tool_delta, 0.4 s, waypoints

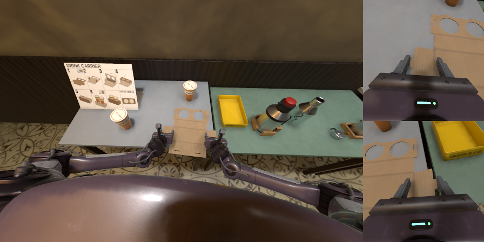R 188 680 329, 7 64 76, 99 3 -12, 69. L -93 691 364, 12 64 76, 99 -5 -12, 68. Base. Camera 708, 0 84 54, 100 0 0

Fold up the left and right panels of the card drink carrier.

R523481480500501499499 L500502500499500500499 B500500500
